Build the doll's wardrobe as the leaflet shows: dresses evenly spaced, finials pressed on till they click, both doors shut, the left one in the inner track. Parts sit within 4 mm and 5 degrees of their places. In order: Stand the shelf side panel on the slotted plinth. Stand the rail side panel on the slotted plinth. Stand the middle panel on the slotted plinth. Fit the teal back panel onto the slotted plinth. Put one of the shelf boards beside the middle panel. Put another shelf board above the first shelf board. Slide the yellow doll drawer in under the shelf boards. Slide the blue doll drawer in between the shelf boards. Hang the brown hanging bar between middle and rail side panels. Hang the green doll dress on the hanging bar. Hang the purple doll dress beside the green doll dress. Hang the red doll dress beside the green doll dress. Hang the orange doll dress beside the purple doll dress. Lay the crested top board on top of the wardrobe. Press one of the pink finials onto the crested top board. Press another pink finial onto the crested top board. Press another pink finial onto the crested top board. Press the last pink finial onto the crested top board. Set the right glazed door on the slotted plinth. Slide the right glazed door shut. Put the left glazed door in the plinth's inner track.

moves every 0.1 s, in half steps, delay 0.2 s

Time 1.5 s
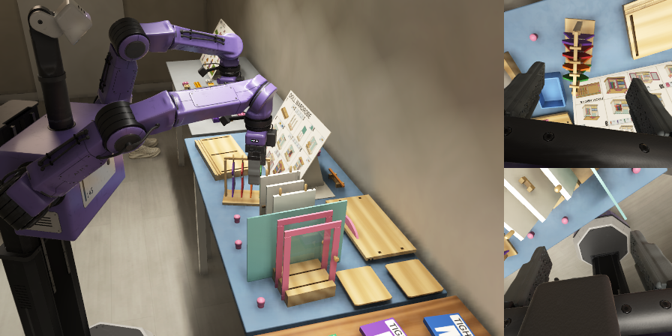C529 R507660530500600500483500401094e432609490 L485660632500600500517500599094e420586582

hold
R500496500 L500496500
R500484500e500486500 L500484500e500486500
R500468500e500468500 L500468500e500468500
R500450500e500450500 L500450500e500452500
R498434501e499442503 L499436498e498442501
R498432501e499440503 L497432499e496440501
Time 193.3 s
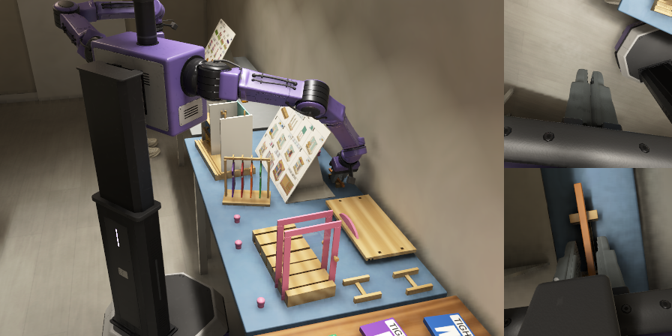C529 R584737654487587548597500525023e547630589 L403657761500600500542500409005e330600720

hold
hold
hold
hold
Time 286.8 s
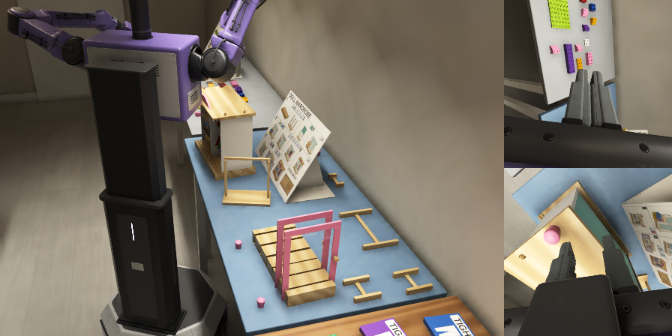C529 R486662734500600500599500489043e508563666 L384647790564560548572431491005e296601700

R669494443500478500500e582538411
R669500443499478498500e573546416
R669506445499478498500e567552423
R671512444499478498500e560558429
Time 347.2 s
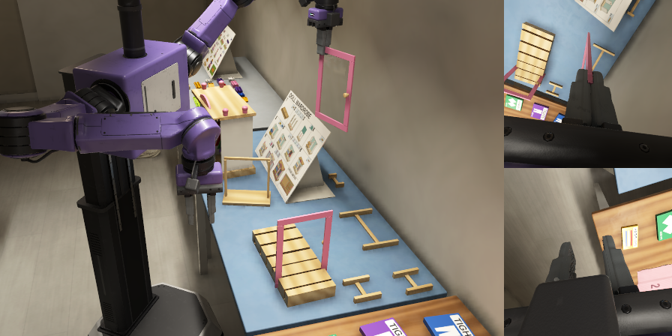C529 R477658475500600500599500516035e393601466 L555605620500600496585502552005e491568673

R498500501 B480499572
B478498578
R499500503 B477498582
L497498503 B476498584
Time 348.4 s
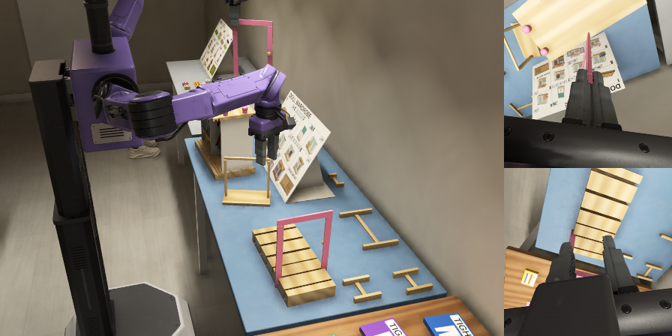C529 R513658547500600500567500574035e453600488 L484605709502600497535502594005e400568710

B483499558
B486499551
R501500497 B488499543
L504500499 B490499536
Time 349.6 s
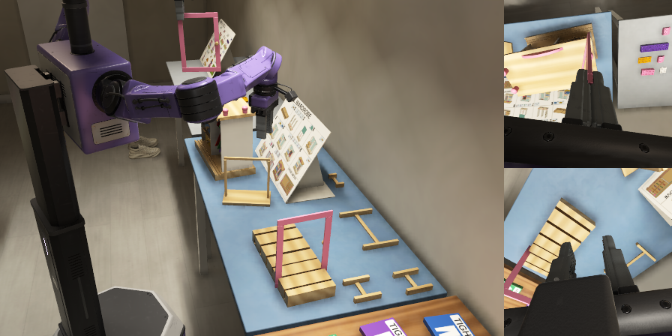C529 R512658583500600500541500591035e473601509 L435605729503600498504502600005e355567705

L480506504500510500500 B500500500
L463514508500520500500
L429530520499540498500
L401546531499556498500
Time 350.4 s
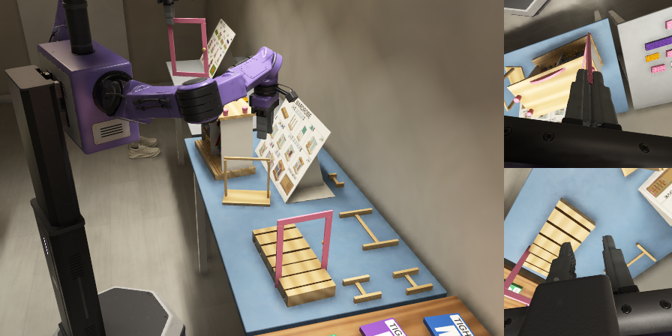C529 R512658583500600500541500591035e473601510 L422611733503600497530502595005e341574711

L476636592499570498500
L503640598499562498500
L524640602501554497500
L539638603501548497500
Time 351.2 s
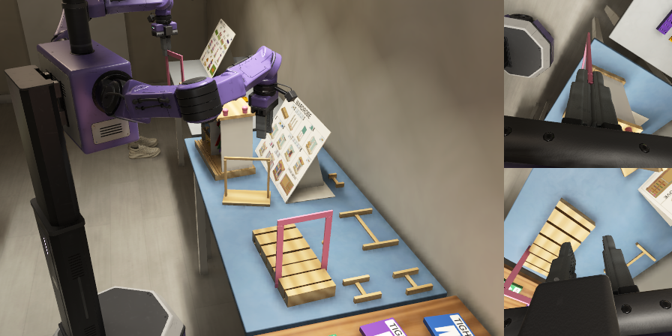C529 R512657584500600500541500591035e473601509 L414651761502600494584501554005e339597724

L561622538501526497500
L547604516501518497500
L532580495
L520560485501504497500
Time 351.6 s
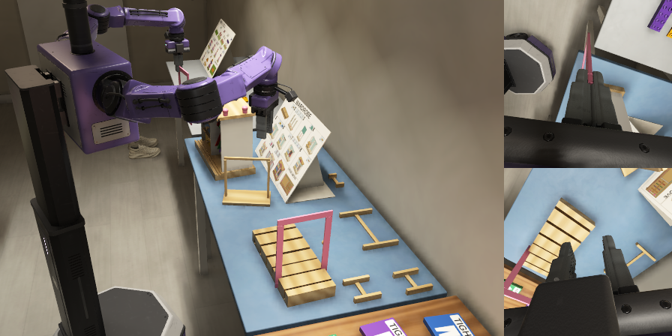C529 R512658584500600500541500591035e473601509 L424672772502600494592501538005e356605726

L511536484
hold
L503506495
hold
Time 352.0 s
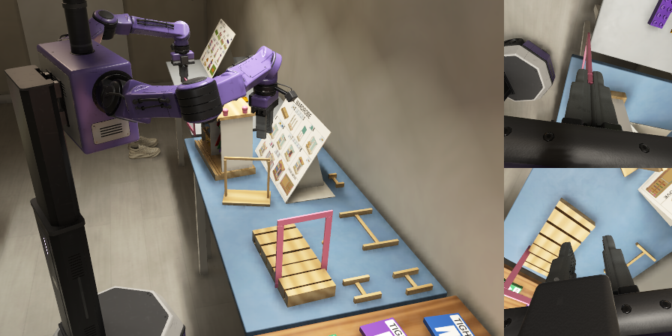C529 R512658584500600500541500591035e473601509 L428683771502600495594500534005e361610726

hold
hold
L504502488
L508504480
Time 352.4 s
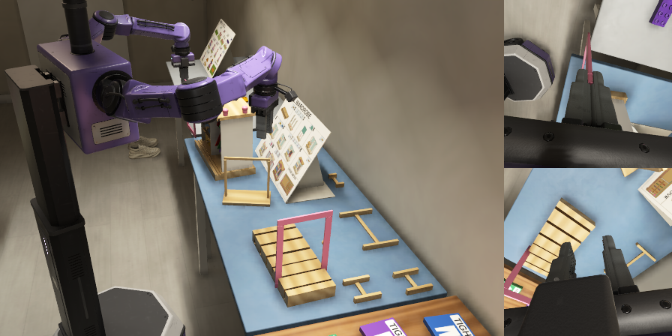C529 R512658584500600500541500591035e473601509 L429684771502600495594499534005e361610726

L510506473
L510504473
L508500474503500501500
L507494477
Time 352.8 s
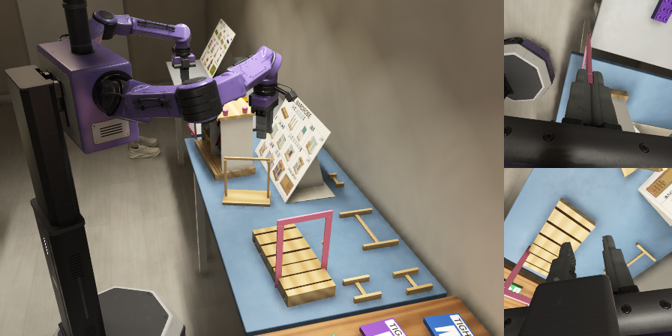C529 R512658584500600500541500591035e473601510 L430685768502600495594499534005e361609726

L506490479507500502500
L505488484507500502500
L504492486
L503494491503500501500
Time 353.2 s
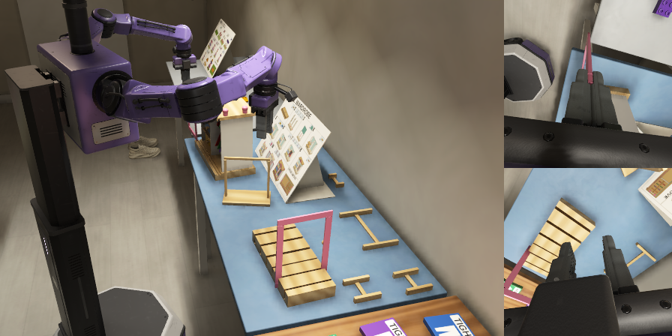C529 R512658584500600500541500591035e473601510 L431684765501600498594499534005e360608726

L501498497
hold
L500500500
hold
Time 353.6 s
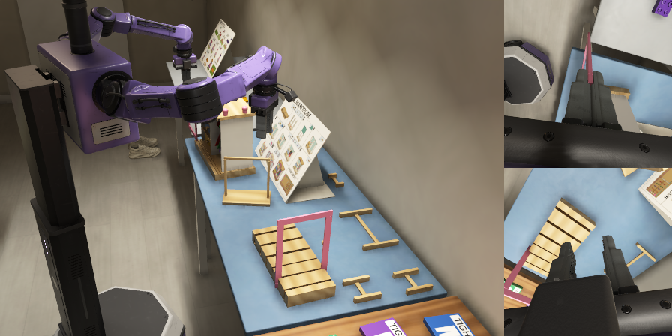C529 R512658584500600500541500591035e473601510 L432683764501600500594499534005e359607726

L501498496
L504498486
L507498472
L516498453e496494499
L521498436e496494499
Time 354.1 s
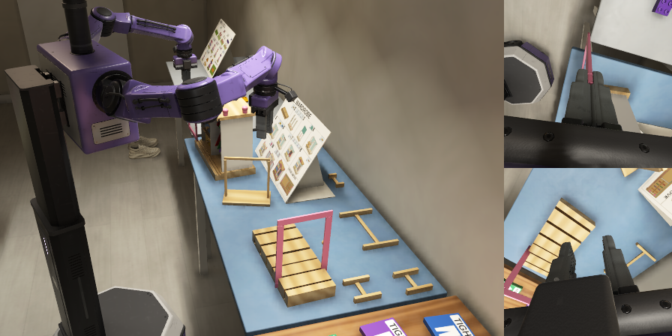C529 R512658584500600500541500591035e473601510 L432684763501600500594499534005e360606726

L527498423
L529498416
L530498414
L528498415
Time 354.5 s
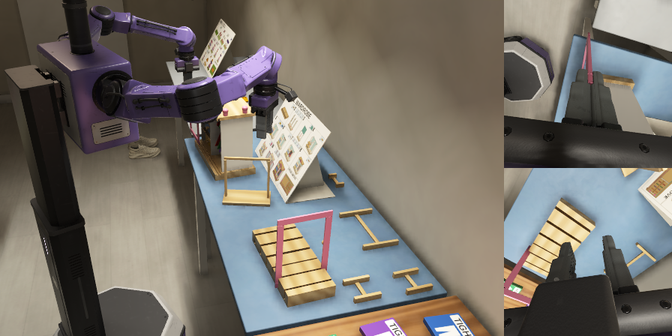C529 R512658584500600500541500591035e473601510 L435684753501600500594499534005e359605726

L524500422
L521498432
L514500453
hold
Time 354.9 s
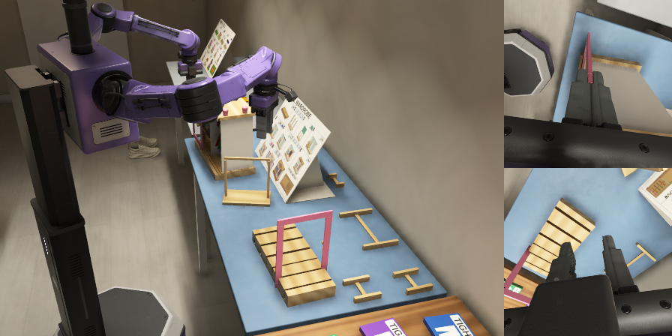C529 R512658584500600500541500591035e473601510 L440683741501600500594499534005e361603725

hold
L501498497
hold
hold
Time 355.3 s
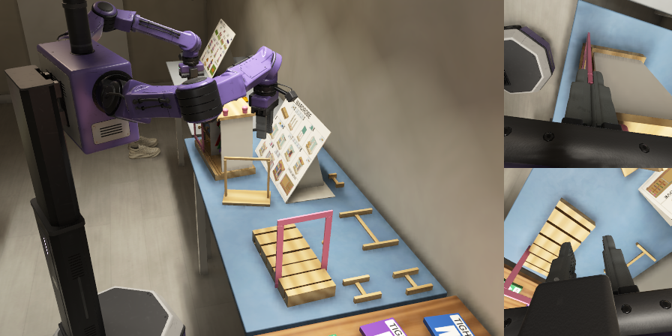C529 R512658584500600500541500591035e473601510 L441683736501600500594499534005e362601724

hold
hold
L500500500500500500510
hold
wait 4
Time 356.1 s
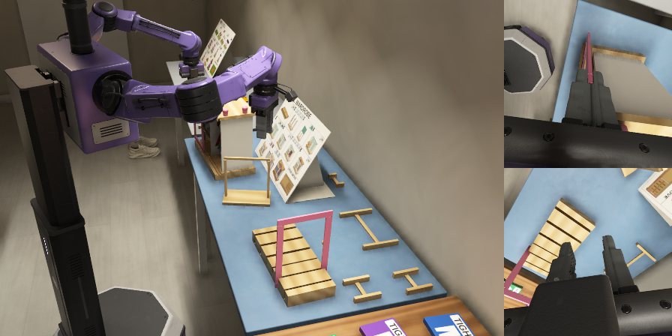C529 R512658584500600500541500591035e473601510 L442683736501600500594499534008e363601724

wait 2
L493502517
L487506536e489514506
L481510551501500497500e480520509
L482514553502500493500
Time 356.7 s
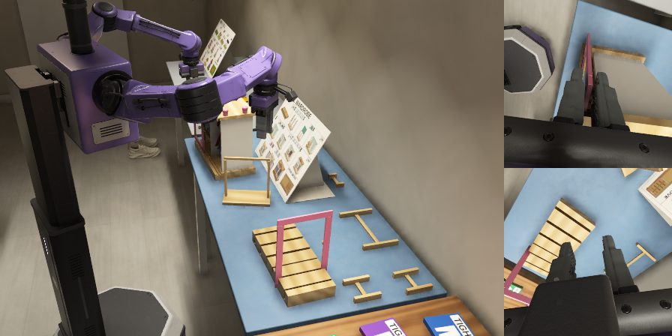C529 R512658584500600500541500591035e473601510 L441684737501600500594499534015e363601724

L486520541507500483500
L494524525513500468493
L500534513519500449500
L502538506523500435500
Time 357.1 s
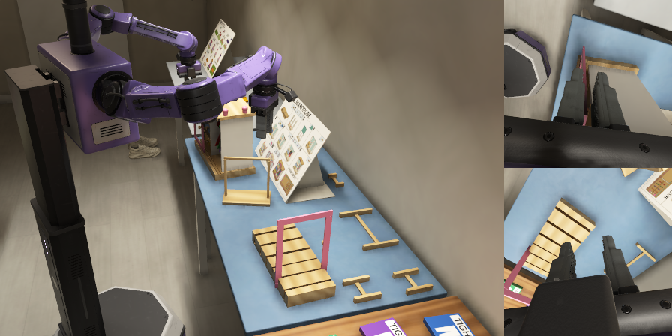C529 R512658584500600500541500591035e473601509 L439686745505600501594494534015e359604725

L503542503525500424500
L504540501526500421500
L506534498524500427500
L506526492519502439500
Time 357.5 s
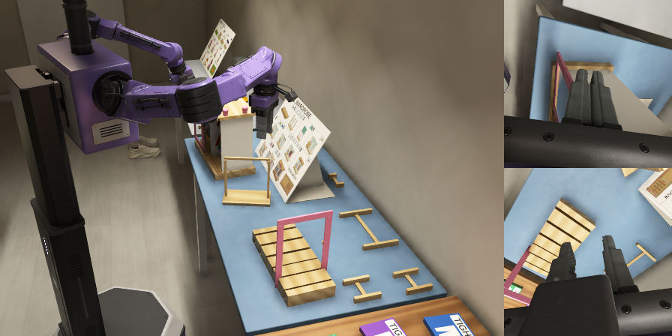C529 R512658583500600500541500591035e473601509 L439692747537592514586461532005e344609727

L508516478513502456500
L511510463507502472500
L518504446
L522502434
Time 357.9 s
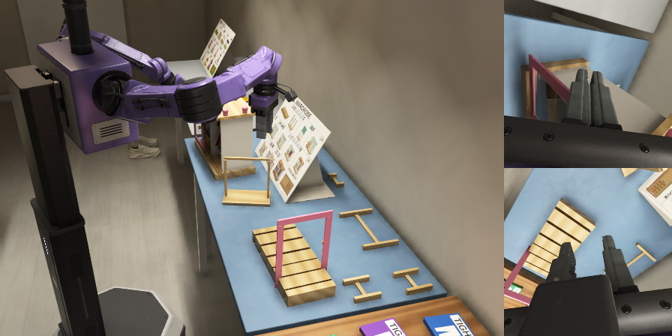C529 R512657584500600500541500591035e473601509 L440696745563574523570433526005e331617726

L526502426501500497500
L528500421
Re500500500 L529500416e532512506
L529498416
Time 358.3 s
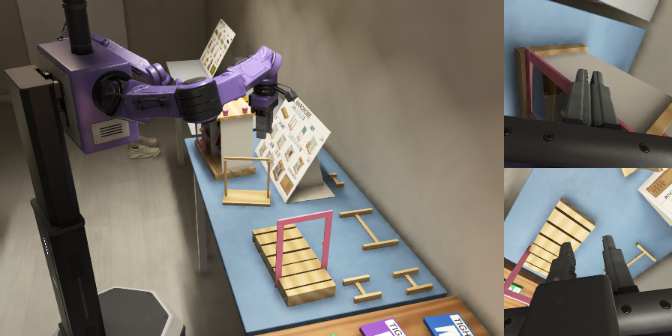C529 R512658584500600500541500591035e473601510 L443697735566571524567430525005e332619726

L529498416
L528498419
L528500419
L528500419
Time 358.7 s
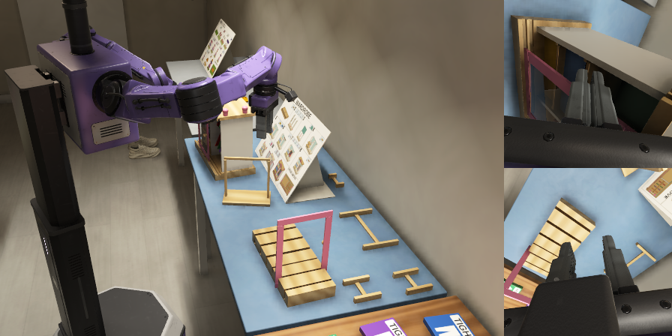C529 R512658584500600500541500591035e473601510 L448697723566571524567429525005e337620727

L529500416
L528500419
L524500427
L521498438
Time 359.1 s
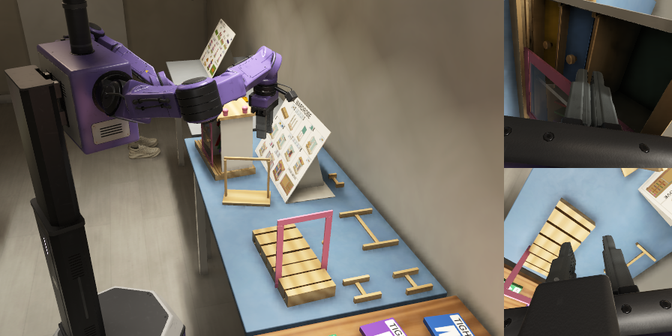C529 R512658584500600500541500591035e473601510 L452697710566571524566429525005e346621728

L516498453
L513500462
hold
hold
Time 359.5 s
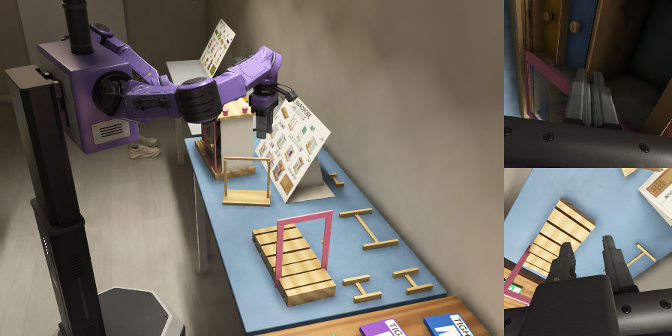C529 R512658584500600500541500591035e473601510 L456696701566571524567429525005e354622728

hold
hold
hold
R511506484500494500492 L486492509e476500504
R526512464500488500500 L470482517e451496506
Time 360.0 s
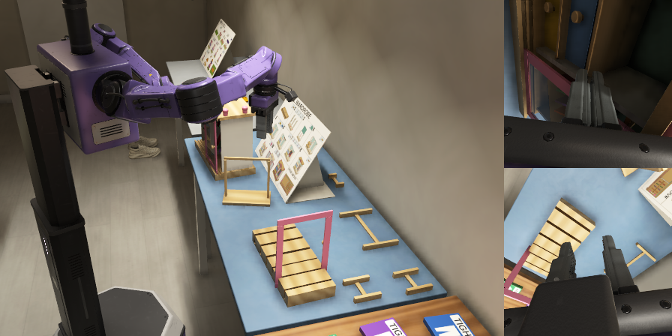C529 R512658584500600500541500591035e473601509 L457697699566571524566429525005e357622727

R550524430500478500500 L448464520501502502500
R571534402500468500500 L434448518500502506500
R586544378500460500500 L432442519498504520500
R596550364500454500500 L434440522497508535500
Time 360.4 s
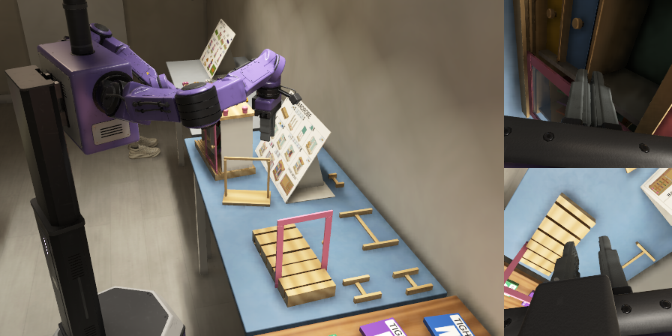C529 R516659579500600500537500593027e472605507 L453694701566571524567430524005e351622728

R599552355500452500500 L427432533493512553500
R598552351497452499500 L411420543488518565500
R592550347497450499500 L393402547484520571500
R585548345497450499500 L378390545482522572500
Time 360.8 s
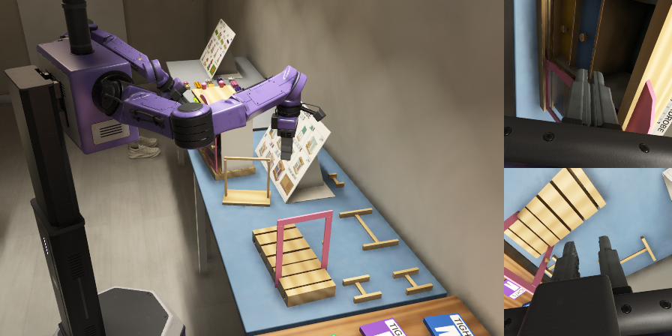C529 R530666560499600501515499599027e469615502 L442685704556580521577440523005e340615727

R576546344499450498500 L372386539481524568500e449476486
R570542350499454498500 L376388538481522563500e462480487
R557536373499462498500 L396406531484520552500e476486491
R544526405497470499500 L422428524486514539500
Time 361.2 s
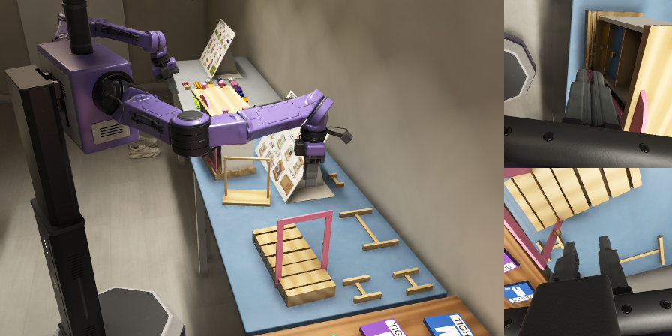C529 R544674537499600500489499599027e468618501 L425670712525596510595473518005e330609725

R527516442 L453456516491510524500
R516506471
R507500489499496496500 L491492505498502507500
L496498501
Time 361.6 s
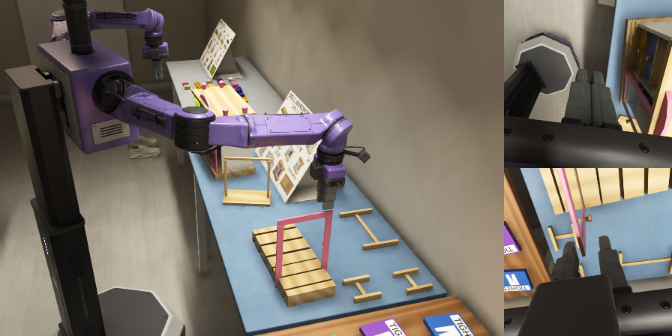C529 R552679520499600500471499596027e470615503 L411657715503600500599497510005e326607723

hold
R500500500500500500500
hold
hold
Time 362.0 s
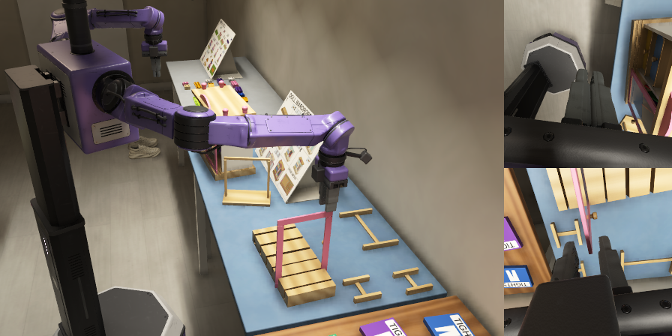C529 R552679519500600500469500595027e470616503 L410656716500600499600500510005e326607723

hold
R503518501
R504536501499500498500
R504552501
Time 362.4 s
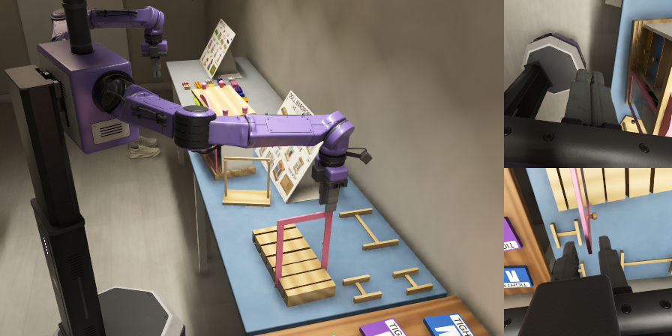C529 R552679519500600500469500595027e470615503 L410656716500600499600500510005e326607723

R504556501
R503542501
hold
R500510500
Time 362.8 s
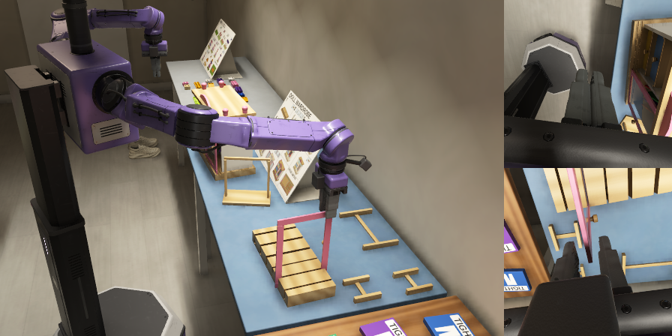C529 R553685519500600499469501595027e472615505 L410656716500600500600500510005e326607723

hold
hold
R500500500500500500474
hold
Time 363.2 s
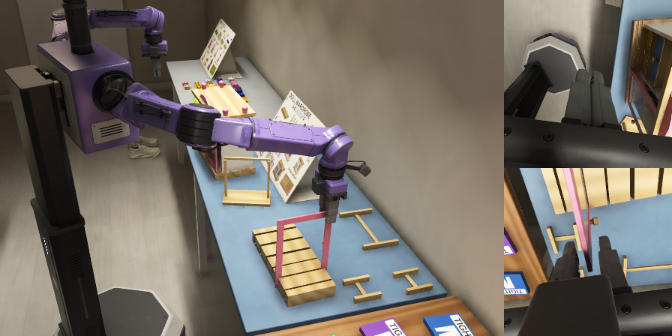C529 R553688519501600499469501595027e472615505 L410656716500600499600500510005e326607723

hold
hold
hold
hold
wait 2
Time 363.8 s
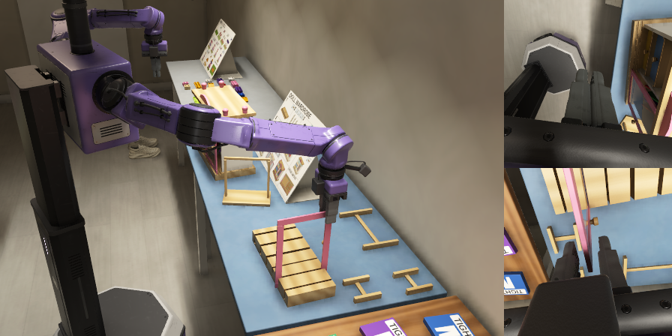C529 R553688519501600499469501595013e472615505 L410656716500600499600500510005e326607723

hold
R500500500500500500500
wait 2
R500480500
R500456500
R500422500
R497398505
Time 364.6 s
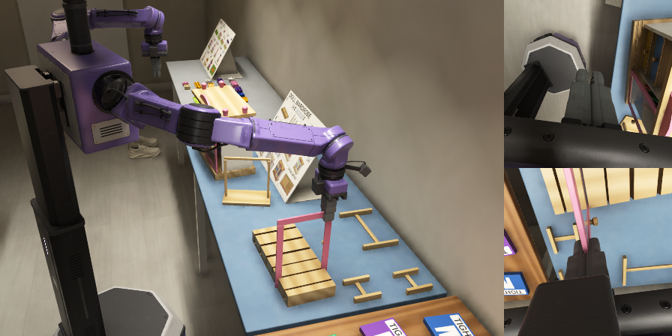C529 R553688519500600500469500595005e472615505 L410656716500600499600500510005e326607723

R494384525500496500500
R486380551500494500500
R478380585500490500500
R468382612498486501500
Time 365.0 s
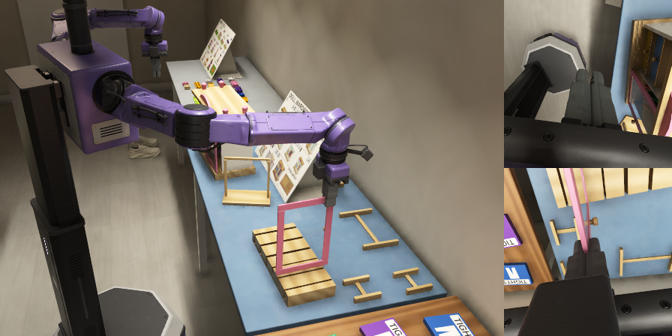C529 R553675520501600500469500595005e470614504 L410656716500600500600500510005e326607723

R459388630498484501500
R450394639499484503500
R441400644499482503500e509442527
R435404644499480503500
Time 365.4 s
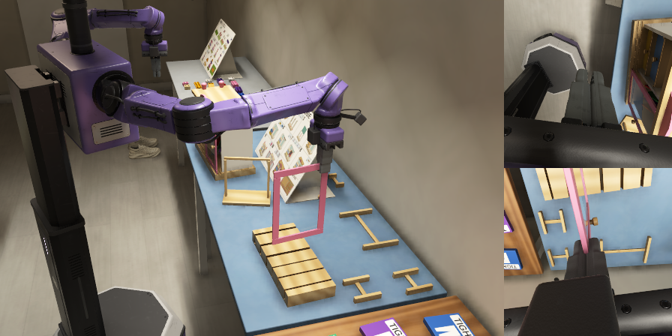C529 R549657535501600499463501593005e471610504 L410656716500600500600500510005e326607723

R430408644499478503500
R426410643501476502500
R422412644501476502500
R420412645499474503500
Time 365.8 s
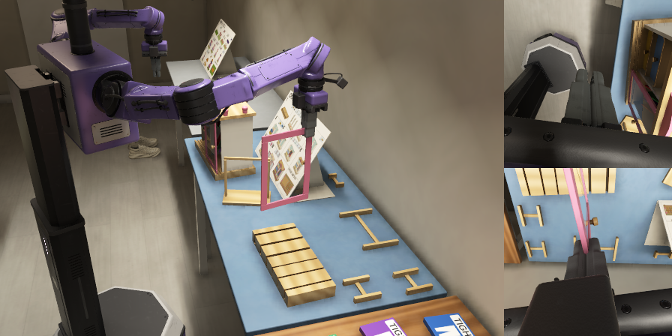C529 R540642556500600499454501589005e472600509 L410656716500600500600500510005e326607723

R420412645499474503500
R422414644499474503500
R425414646499474503500e499420591
R425414646499472503500
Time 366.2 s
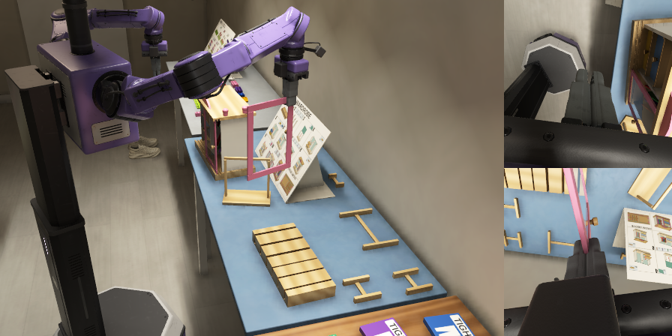C529 R528628578500600498443501582005e472587518 L410656716500600500600500510005e326607723

R428416644499472503500
R432420637501472502500
R444434616501478502500
R457450586501482502500
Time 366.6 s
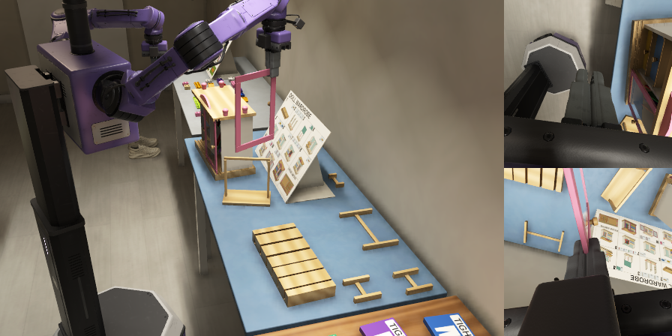C529 R516614600500600497432502573005e471574532 L410656716500600500600500510005e326607723

R474470553
R487484525
L501498497
hold
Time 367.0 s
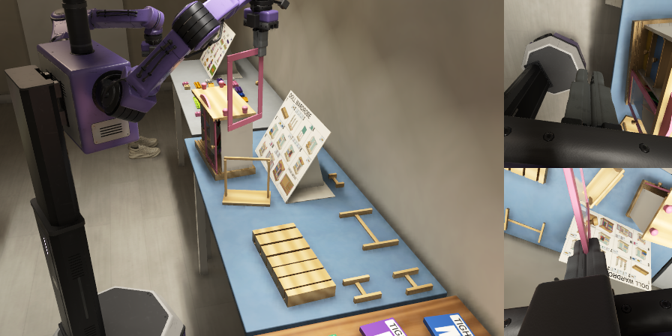C529 R508605615499600497424501565005e469568545 L409657716500600499600500510005e326607723

hold
hold
hold
B504500506
